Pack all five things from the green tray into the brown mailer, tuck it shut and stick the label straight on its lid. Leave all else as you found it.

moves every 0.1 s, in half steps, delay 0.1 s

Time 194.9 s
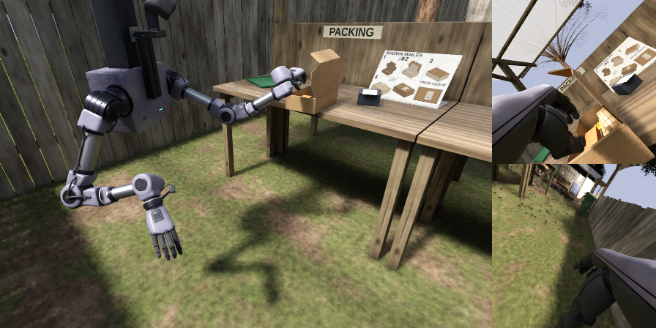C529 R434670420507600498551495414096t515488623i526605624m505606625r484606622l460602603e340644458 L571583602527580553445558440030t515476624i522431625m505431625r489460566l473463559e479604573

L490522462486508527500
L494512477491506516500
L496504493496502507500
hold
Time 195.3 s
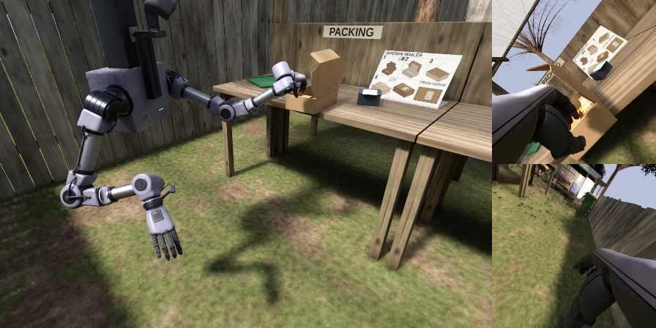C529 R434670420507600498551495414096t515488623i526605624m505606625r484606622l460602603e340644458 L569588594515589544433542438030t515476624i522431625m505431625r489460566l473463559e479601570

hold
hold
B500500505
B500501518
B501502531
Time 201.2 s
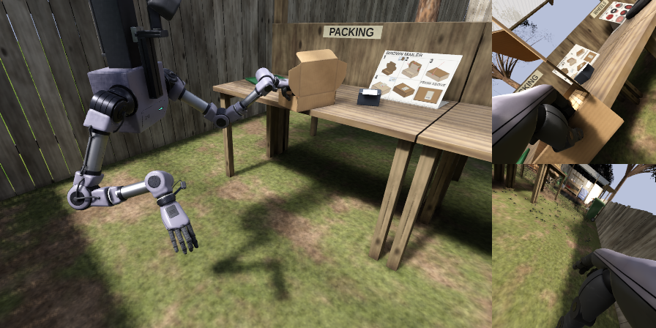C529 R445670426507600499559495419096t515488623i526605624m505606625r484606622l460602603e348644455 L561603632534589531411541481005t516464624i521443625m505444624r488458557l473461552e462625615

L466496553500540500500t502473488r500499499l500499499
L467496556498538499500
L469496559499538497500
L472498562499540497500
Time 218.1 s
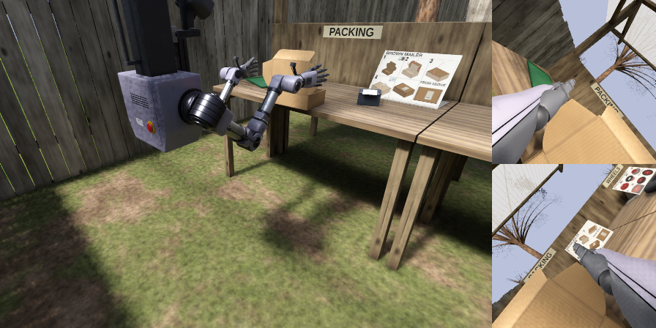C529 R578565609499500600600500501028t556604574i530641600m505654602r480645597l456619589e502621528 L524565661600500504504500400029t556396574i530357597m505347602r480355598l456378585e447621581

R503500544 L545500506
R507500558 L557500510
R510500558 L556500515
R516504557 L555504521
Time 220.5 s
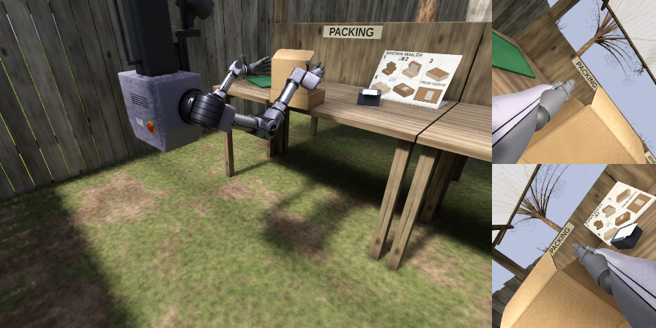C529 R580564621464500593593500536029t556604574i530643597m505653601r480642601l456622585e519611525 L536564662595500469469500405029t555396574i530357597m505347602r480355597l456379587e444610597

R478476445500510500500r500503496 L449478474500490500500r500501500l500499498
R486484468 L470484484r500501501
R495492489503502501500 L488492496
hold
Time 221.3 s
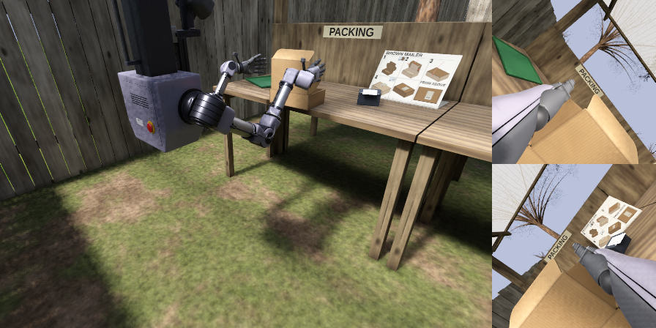C529 R577561613468500595595500532029t556604574i530643597m505653601r480642601l456622585e516615524 L528561659596500473473500404026t555396574i530359600m505351607r480356599l456379587e442615594

Li499510509
Li499510509r500500499
Li499511509
Li499511508r500500499
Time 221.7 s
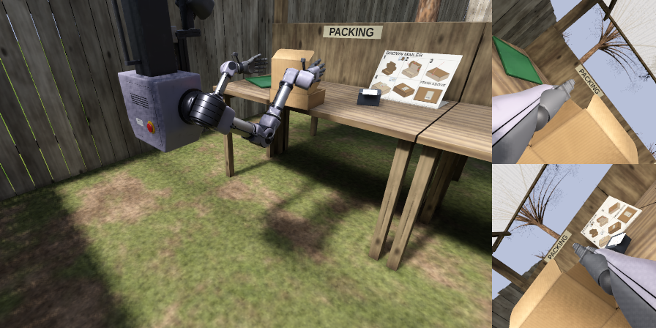C529 R577561613468500595595500532029t556604574i530643597m505653601r480642601l456622585e516615524 L528561659596500473473500404019t555396574i529370610m505353608r480357600l456378586e442615594

Li499511507
Li499512507r500500501
Li499512506
Li499512505
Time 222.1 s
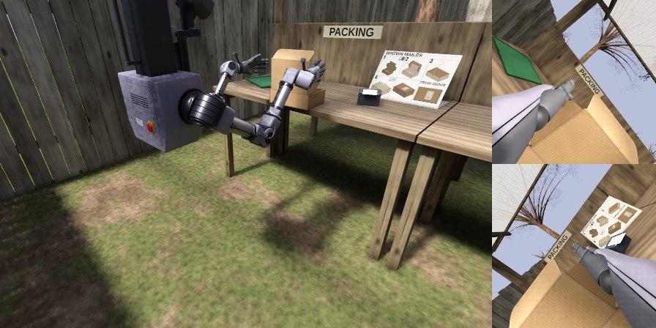C529 R577561613468500595595500532029t556604574i530643597m505653601r480642601l456622585e516615524 L529561659596500473473500404012t555396574i527386620m505353608r480357600l456378586e442615594

Li499513504
Ri499494507m500493507r499504495l500499501 Li499513504r500500499
Ri499495506 Li499513503
Ri499495506m500495505 Li499513502r500500499
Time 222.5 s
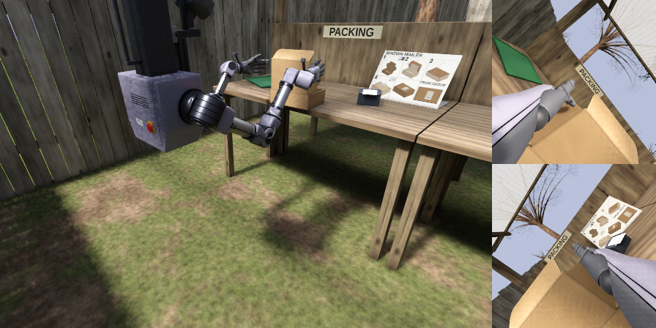C529 R577561613468500595595500532024t556604574i530639602m505648607r480644599l456621586e516615524 L529561659596500473473500404003t555396574i525402625m505353608r480357600l456378586e442615594

Ri498486511
Ri498486511 Li499506500r500500501
Ri498485510 Li500505500
Ri498484508
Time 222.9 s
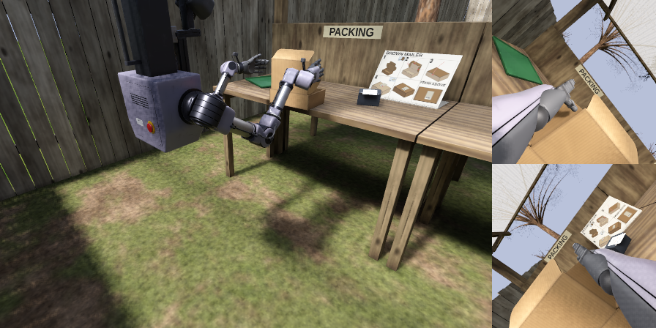C529 R577561613468500595595500532016t556604574i528623615m505647608r480644599l456621587e516615524 L529561659596500473473500404000t555396574i524413626m505353608r480357600l456378586e442615594

Ri498484507
Ri498483506
Ri498483504 Lr500500499
Ri498483503
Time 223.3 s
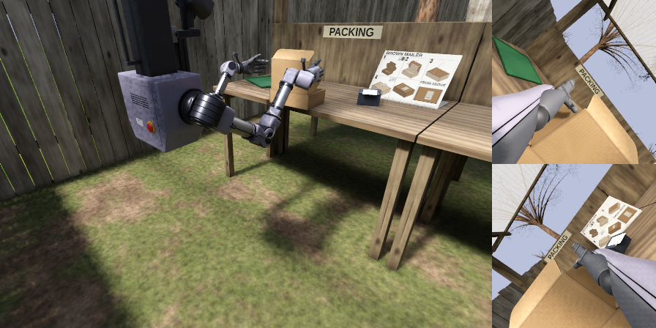C529 R577561613468500595595500532005t556604574i526601623m505647608r480644599l456621587e516615524 L529561659596500473473500404000t555396574i524415626m505353608r480358600l456378585e442615594

Ri498485502
hold
R499502503 L503500498
R487506516500498500500 L513504484500498500500
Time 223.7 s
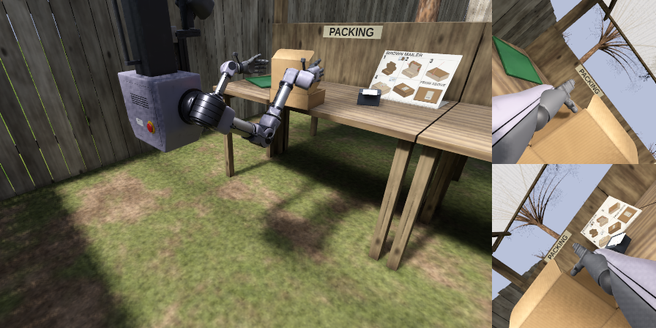C529 R577561613468500595595500532000t556604574i524586625m505647608r480644598l456621587e516615524 L529561659596500473473500404000t555396574i524415626m505353608r480357599l456378585e442615594

R475508531500496500500 L526508471500496500500r500500501
R467506537500496500500 L536508464
R464502536 L540502466499498498500
R466500535 L537500473
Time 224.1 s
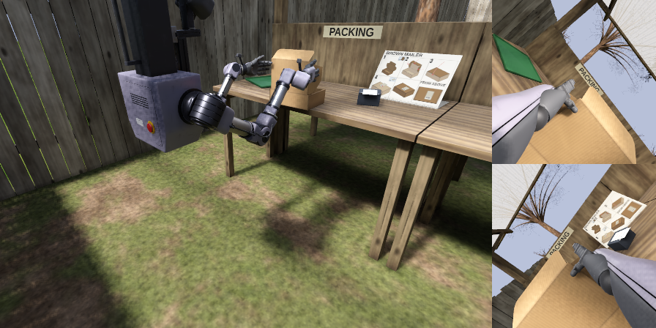C529 R570562620466500594594500534000t556604574i524586625m505648607r480645598l456621587e511615528 L535562652597500475475500403000t555396574i524415626m505352608r480357600l456378585e448615587

R472502531m500499502 L532500479500500500500
R485502527m500496505 L528502488m500504503r500500499
R497504524m500492508 L524504501m500507506
R511506527m500488510 L526508514m500510509
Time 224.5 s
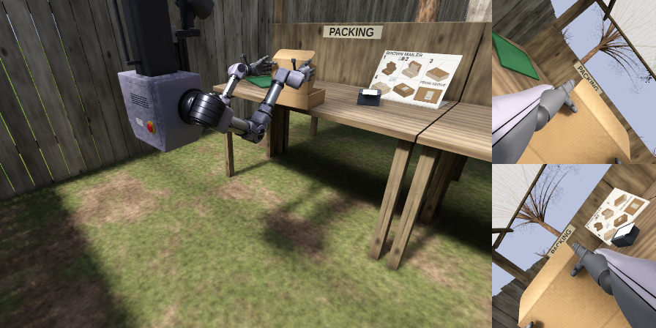C529 R567563626467500594594499533000t556604574i524586625m505649607r480645598l456621586e507613532 L541563650597500476476500403000t555396574i524415626m505351606r480358600l456378585e452613583

R520510530m500490508 L526510524m500510509
R524514532l500499501 L527514530m500509508
R527518533m500494504 L528520532r500500501
R527522533m500496502 L528522532m500504504
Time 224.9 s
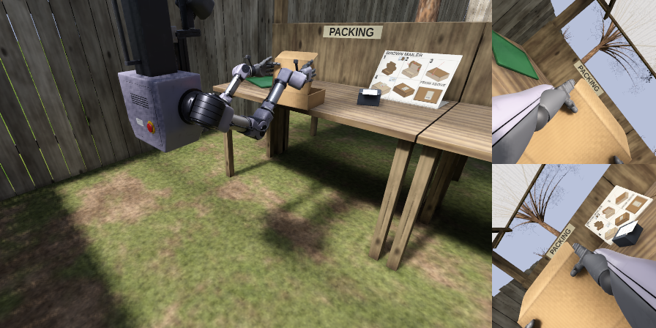C529 R572565632467500594594499533000t556604574i524586625m505644611r480645598l456621587e510608533 L547565656597500476476500403000t555396574i524415626m505357611r480357599l456378585e452609587

R528522532m500499500 L527522533m500501501
R528522532m500503498 L527520533i500499499m500497497
R528520532m500504498 L527520533m500495495r500500499
R527520530498500501500 L526520531i500498499m500495494
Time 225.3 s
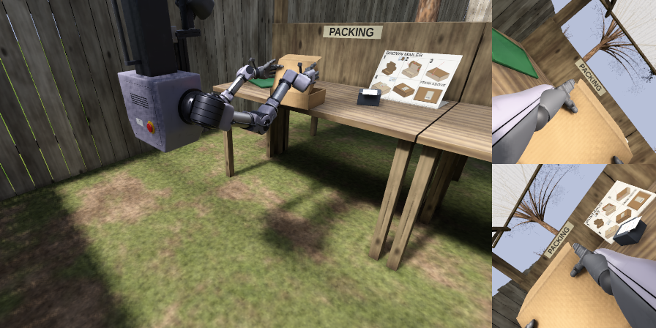C529 R578570639466499594594499534000t556604574i524585625m505649607r480645598l456621587e515602534 L553570662597500475475500403000t555396574i524415625m505352607r480357600l456378585e452603591

R526522524496500498500 L521522527502500503500r500500499
R521524517488500489500i500501500m500496504 L514524522509500513500i500499500m500502502
R517522511481500479500i500502500m500493507 L509524518517500522500i500499501m500507507r500500501
R514524507476502475500m500492507 L506526516522498526500i500501501m500506507
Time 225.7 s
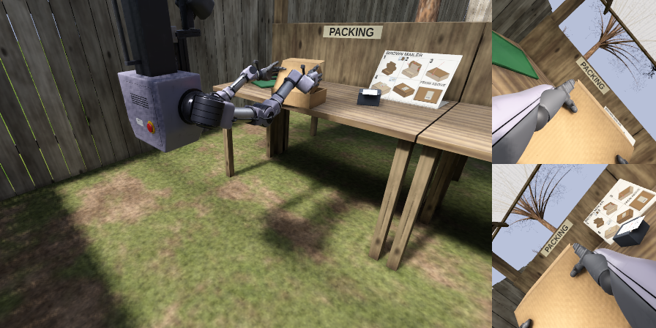C529 R583575643467510594594494534000t556604574i524585625m505649607r480645598l456621587e518594535 L556575667597510476475505403000t555396574i524415625m505350605r480357599l456378585e453597595

R514528507475502473500i500503500m500494505r500501499 L504528517524498529500i500500501m500506507
R513532506475502473500i500504500m500498501 L503532515523498528500i500498501m500506506
R514532503477502477500i500504500m500500499 L503532515520498523500i500496500m500507506
R514536503479502480500i500504500m500501498 L500536514517498522500i500495499m500505504
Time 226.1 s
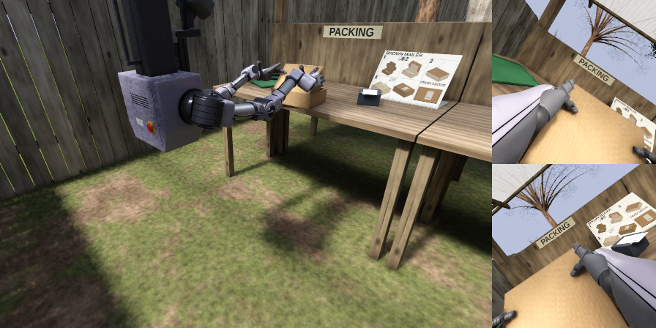C529 R586582644473532591593483534000t556604574i524587625m505645610r480646597l456621587e519588536 L557582671593531481475517405000t555396574i524415626m505356611r480357600l456378585e454592596

R516536502483502482500i500501500r500499500 L500536514516498521500i500495499m500501500r500500499
R514530500487502484500i500498500 L499530513513498516500i500497498m500497496
R509516499492500491500i500496500m500501500r500498502 L497516509507500510500i500500499m500495495r500500499
R499490496501498502500i499494500r500498502 L493488500497502499500i500503499
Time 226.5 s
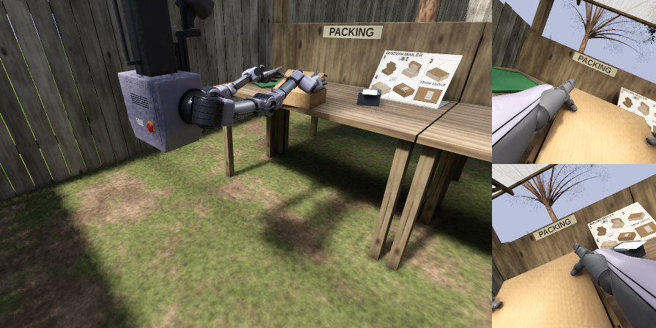C529 R589588644477543587591476535000t556604574i524587625m505647608r480644598l456621587e520584536 L557588673589543485473523407000t555396574i524412624m505355609r480357599l456378585e454589597

R492466488508498512500i499493500 L490466492491502489500i499506501m500498499
R489454483512498514500 L487452487488500486500i499506502r500500501
R489452481511500512500i500501500 L483452485489500488500
R491456468511500512500i500504500 L470456484489502488500i500500501
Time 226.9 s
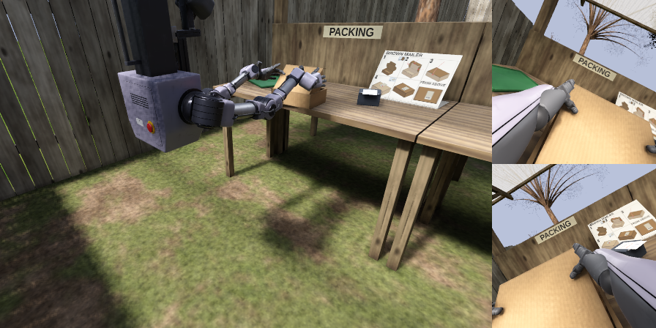C529 R587580641473535590592481535000t556604574i524581625m505647608r480642600l456621587e520590535 L554579671592535482475519405000t555396574i524418626m505353608r480357600l456378585e453593597

R491462453511500512500i500504500 L454464485489502488500i500496500
R493466440512498514500i500503500 L441466487488500486500
R496464433514498514500 L433464487487502484500i500498499
R502460427517498518500 L428460490485502481500
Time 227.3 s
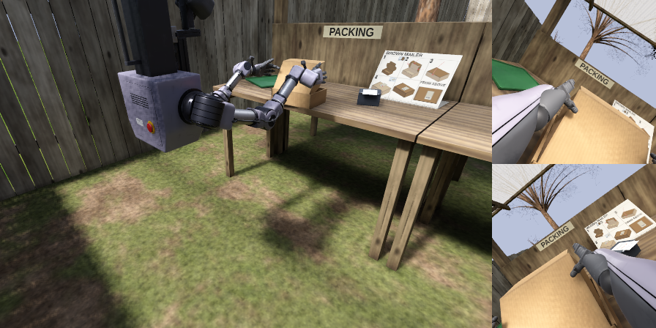C529 R586571629470524592593487533000t556604574i524585625m505647608r480642600l456621587e520601530 L542571668595524479476513404000t555396574i524415626m505353608r480357600l456378585e448604597

R503460426518496519500 L426458494484502479500
R502464434517496518500 L435464496483504482500
R500472450513498513500 L451472495488504486500
R501482473507498507500 L472484497494502492500
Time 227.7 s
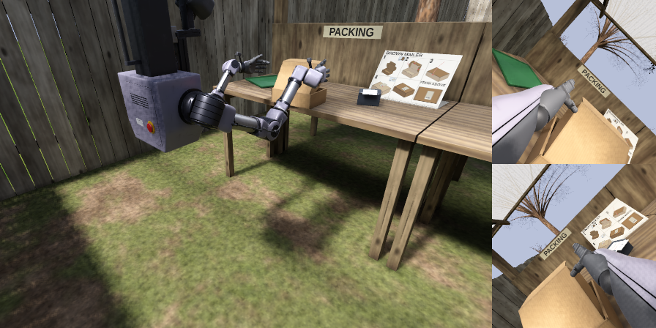C529 R585563615467509594594495534000t556604574i524585625m505647608r480642600l456621587e523609523 L528563667597509476475505403000t555396574i524415625m505353608r480357600l456378585e441611599

L490494499
hold
R500500500
hold
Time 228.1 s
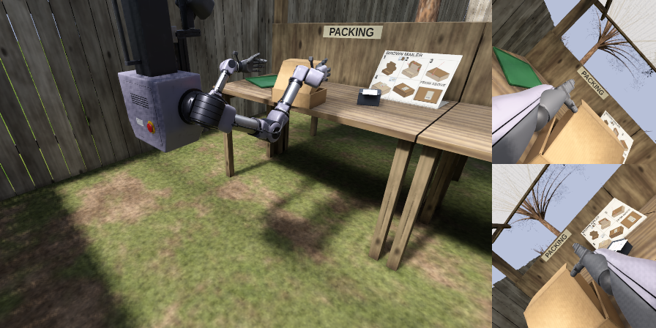C529 R586562614466508594594496534000t556604574i524585625m505647608r480642600l456621587e524609522 L527562667597508475475504403000t555396574i524415625m505353608r480357600l456378585e440611599

Li501493500
Li500498501
Li500499501
Li500499501
Li500497500
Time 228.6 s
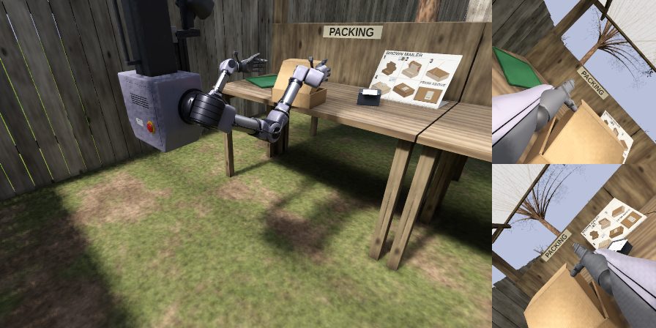C529 R586562614466508594594496534000t556604574i524585625m505647608r480642600l456621587e524609522 L527562667597508475475505403000t555396574i524410626m505353608r480357600l456378585e440611600

Li500496500
Li500496500
hold
Li500497500
Li500497500
Li500497500
Li500496500
Li500496499
Ri501508500 Li500497499
Ri500504501 Li500498499
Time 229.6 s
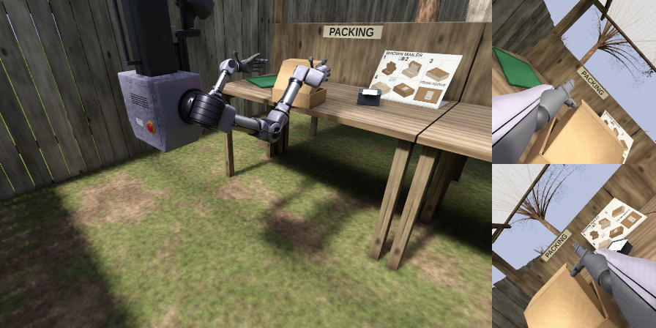C529 R586562614466508594594496534000t556604574i524586626m505647608r480642600l456621587e524609522 L527562667597508475475505403005t555396574i525400626m505353608r480357600l456378585e440611599

Ri500503501
Ri500502501
Ri500504500
Ri501505500
Ri501506499
Ri501505499
